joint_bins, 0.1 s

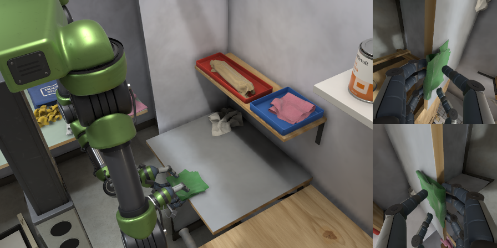R joints -83 -31 84 -103 -82 -44, 314 -91 917, 81 18 -56, -57 3 -82, 26, tips 0 -22 145, 12 21 146, -12 21 146. L joints -87 -19 78 -101 -84 -52, 313 -8 919, 82 -18 -55, 56 0 83, 27, tips 0 23 146, 12 -21 147, -12 -21 146. Torso joints 816. Base. Camera -50 -884 1997, 35 68 -64, 86 -50 -7

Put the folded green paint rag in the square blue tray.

129 128 129 128 129 128 53 128 128 128 128 128 128 128 128 128 128 128 128 128 128 128 54 128 128 128 128 128 128 128 128 128 128 128 128 128
